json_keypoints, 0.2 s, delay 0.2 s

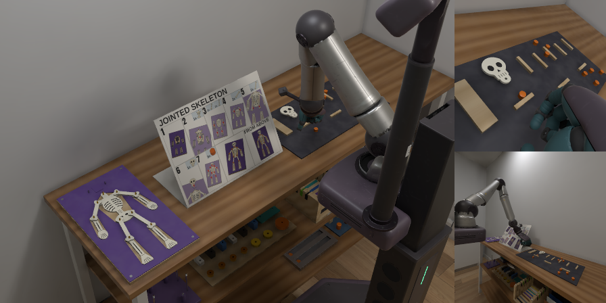R 465 -127 80, 17 9 -98, 40 -92 -1, 9, tips 18 30 106, 18 64 108, 6 43 74, -10 41 66, -21 39 60. Base. Camera -564 1105 1364, 57 -49 -66, -65 -76 0
{"arm": {"points": [444.2, -137.3, 198.2, 458.9, -113.6, 80.6, 470.4, -139.9, 80.2], "thumb": [17.6, 30.1, 106.4], "index": [17.5, 64.3, 108.2], "middle": [6.2, 43.4, 74.0], "ring": [-9.7, 40.5, 66.3], "little": [-21.1, 39.5, 59.8]}, "base": [0.0, 0.0, 0.000]}

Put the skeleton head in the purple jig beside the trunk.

{"arm": {"points": [505.9, -184.7, 183.0, 533.6, -168.5, 66.5, 535.5, -197.2, 66.5], "index": [17.4, 64.0, 108.1], "middle": [6.1, 43.6, 74.3], "ring": [-9.8, 40.6, 66.4], "little": [-21.7, 39.6, 59.3]}}
